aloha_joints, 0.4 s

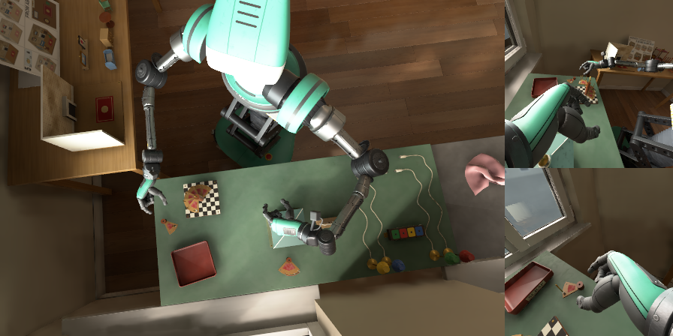R joints 57 34 -63 88 25 -37 101, 654 -34 844, 27 71 -65, 93 -36 0, 35, tips 15 12 124, 15 81 126, 6 43 75, -10 40 66, -21 39 59. L joints -11 71 36 104 131 -90 -6, 360 333 1037, -43 -60 -67, -82 58 0, 28, tips 15 -17 124, 15 -77 125, 6 -44 74, -10 -40 66, -21 -39 59. Torso joints 223. Base. Camera 447 308 2022, -14 -12 -98, -62 78 0
[-0.192, 1.243, 0.634, 1.810, 2.287, -1.568, -0.105, 0.29, 0.015, -0.017, 0.124, 0.015, -0.077, 0.125, 0.006, -0.044, 0.074, -0.010, -0.040, 0.066, -0.021, -0.039, 0.059, 0.998, 0.594, -1.102, 1.538, 0.433, -0.644, 1.760, 0.37, 0.015, 0.012, 0.124, 0.015, 0.081, 0.126, 0.006, 0.043, 0.075, -0.010, 0.040, 0.066, -0.021, 0.039, 0.059, 0.223, 0.000, 0.000, 0.000]

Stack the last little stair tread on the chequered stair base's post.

[-0.191, 1.243, 0.634, 1.810, 2.288, -1.568, -0.105, 0.29, 0.015, -0.018, 0.124, 0.015, -0.077, 0.125, 0.006, -0.044, 0.074, -0.010, -0.040, 0.065, -0.021, -0.039, 0.059, 1.023, 0.504, -1.151, 1.296, 0.521, -0.478, 1.640, 0.37, 0.015, 0.012, 0.124, 0.015, 0.082, 0.126, 0.006, 0.043, 0.075, -0.010, 0.040, 0.066, -0.021, 0.039, 0.059, 0.223, 0.000, 0.000, 0.000]
